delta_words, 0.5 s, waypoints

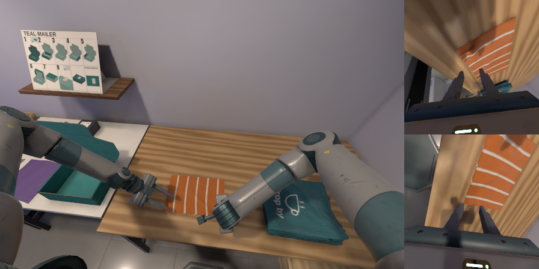R 89 767 260, 5 94 34, -10 -33 94, 46. L -164 760 306, 61 79 -5, 33 -20 92, 47. Base. Head 8 45. Camera 1660, 0 71 70, 100 0 0

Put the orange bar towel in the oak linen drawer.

R left 39 up 9 away 4 tipaway 3 ccw 18 tipright 9 open 18 L right 34 up 20 away 36 tipnear 1 cw 14 tipleft 3 open 17 B500500500
